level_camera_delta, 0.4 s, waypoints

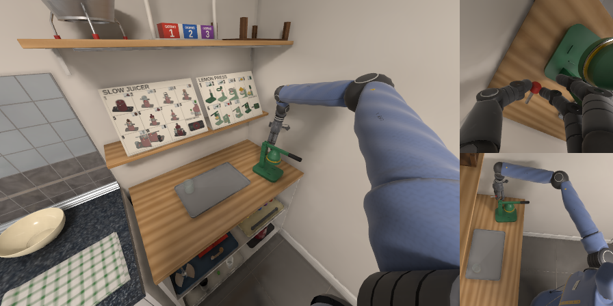R 288 581 925, -13 99 1, -35 -4 -94, 28, tips 0 -20 176, 15 46 178, -15 16 178. Base. Camera 1590, 0 58 81, 100 0 0

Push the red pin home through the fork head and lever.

R501480492509440502486t500505498i500500500m500493498
